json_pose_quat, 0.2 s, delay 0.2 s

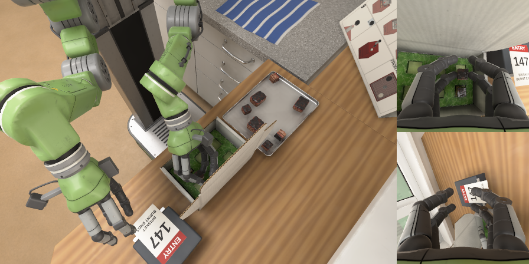R 520 -395 188, 59 -16 -79, -76 21 -61, 32, tips 18 -24 146, 18 24 147, -18 24 147, -18 -24 147. L 540 -200 77, 64 -20 -74, 0 -96 27, 18, tips 18 17 147, 18 -17 147, -18 -18 147, -18 18 147. Base. Camera 653 -288 652, -33 26 -91, 69 72 -4
{"right": {"position": [0.520, -0.395, 0.188], "rotation": [0.197, -0.575, 0.752, -0.257], "gripper": 0.032, "thumb": [0.018, -0.024, 0.146], "index": [0.018, 0.024, 0.147], "middle": [-0.018, 0.024, 0.147], "ring": [-0.018, -0.024, 0.147]}, "left": {"position": [0.540, -0.200, 0.077], "rotation": [0.126, 0.932, 0.046, 0.338], "gripper": 0.018, "thumb": [0.018, 0.017, 0.147], "index": [0.018, -0.017, 0.147], "middle": [-0.018, -0.018, 0.147], "ring": [-0.018, 0.018, 0.147]}, "base": [0.000, 0.000, 0.000]}

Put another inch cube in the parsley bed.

{"right": {"thumb": [0.018, -0.024, 0.147]}, "left": {"position": [0.556, -0.204, 0.054], "gripper": 0.019, "index": [0.018, -0.018, 0.146], "middle": [-0.018, -0.011, 0.144], "ring": [-0.018, 0.009, 0.144]}}
